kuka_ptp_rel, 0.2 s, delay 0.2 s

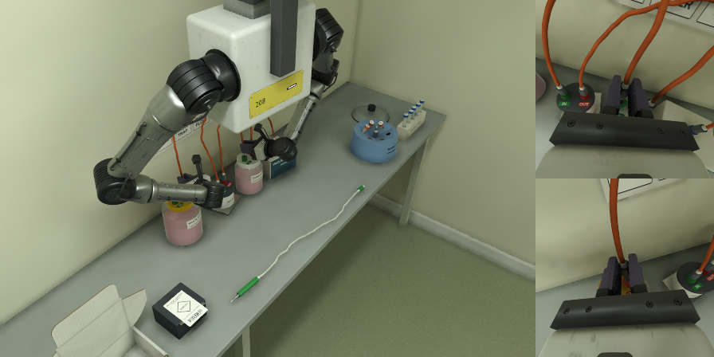R joints -34 31 -61 105 52 -95 62, -225 -120 1040, -96 7 -27, 8 100 0, 15. L joints -35 42 -61 102 64 -77 54, -240 186 1021, -93 -26 -26, -27 96 0, 15. Torso joints 682. Base. Camera 863 -844 2086, -54 56 -63, 72 69 1

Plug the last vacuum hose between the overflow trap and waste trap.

R: PTP_REL {A1 0.42, A2 -0.45, A3 0.03, A4 -1.54, A5 0.07, A6 0.43, A7 -0.91}
R: GRIP(0.3)
L: PTP_REL {A1 0.47, A2 -0.61, A3 0.04, A4 -1.51, A5 0.26, A6 0.04, A7 -0.90}
L: GRIP(0.3)
